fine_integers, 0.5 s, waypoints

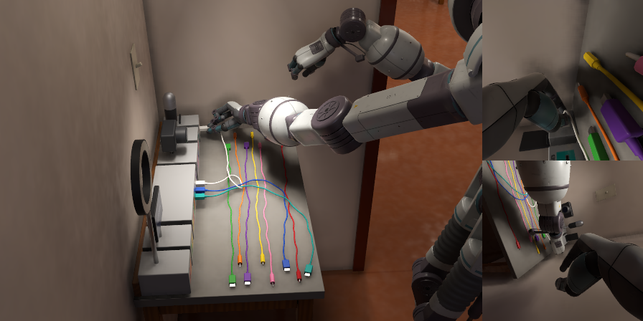R 520 -458 229, 33 -49 -81, 82 57 0, 7, tips 21 39 153, 24 77 155, 9 54 93. L 824 -379 41, 84 13 -53, -24 96 -15, 0, tips 24 -45 153, 25 -70 154, 9 -54 88. Base. Camera 327 1274 1084, 19 -80 -57, -98 -21 -4
51976,-45806,22864,11871,22613,-3914,674,2126,3866,15299,2366,7738,15484,884,5421,9259,82423,-37867,4092,-3445,20986,-110,0,2395,-4504,15305,2462,-7034,15420,857,-5378,8807,0,0,0

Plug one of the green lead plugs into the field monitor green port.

52002,-45784,22841,11872,22617,-3919,656,2139,3816,15296,2363,7708,15480,884,5445,9227,81618,-38017,4305,-3429,20968,-105,747,2084,-3824,15306,2347,-7752,15487,856,-5407,9282,24,0,2
